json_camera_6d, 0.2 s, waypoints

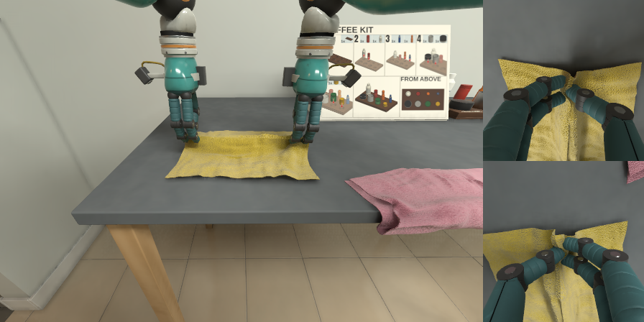R 120 -49 395, 0 86 51, -7 51 -86, 0, tips 0 -7 143, 12 5 144, -12 2 146. L -108 -55 404, -1 87 50, 6 -50 87, 0, tips 0 12 145, 12 -4 146, -12 -3 146. Base. Head 0 32. Camera 1061, 0 -85 -52
{"right": {"position": [0.120, -0.049, 0.395], "rotation": [0.998, 0.037, -0.055, -0.066, 0.507, -0.859], "gripper": 0.000, "thumb": [0.000, -0.007, 0.143], "index": [0.012, 0.005, 0.144], "middle": [-0.012, 0.002, 0.146]}, "left": {"position": [-0.108, -0.055, 0.404], "rotation": [-0.998, -0.038, 0.049, 0.061, -0.498, 0.865], "gripper": 0.000, "thumb": [0.000, 0.012, 0.145], "index": [0.012, -0.004, 0.146], "middle": [-0.012, -0.003, 0.146]}, "base": [0.000, 0.000, 0.000], "head": [0.002, 0.551]}

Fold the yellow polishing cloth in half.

{"right": {"position": [0.121, -0.052, 0.392], "rotation": [0.998, 0.032, -0.047, -0.057, 0.508, -0.860], "gripper": 0.000, "thumb": [0.000, 0.011, 0.133], "index": [0.012, -0.006, 0.138], "middle": [-0.012, -0.016, 0.137]}, "left": {"position": [-0.109, -0.059, 0.400], "rotation": [-0.998, -0.038, 0.049, 0.061, -0.497, 0.866], "gripper": 0.000, "thumb": [0.000, -0.011, 0.132], "index": [0.012, 0.013, 0.137], "middle": [-0.012, 0.015, 0.136]}, "base": [0.000, 0.000, 0.000], "head": [0.002, 0.551]}
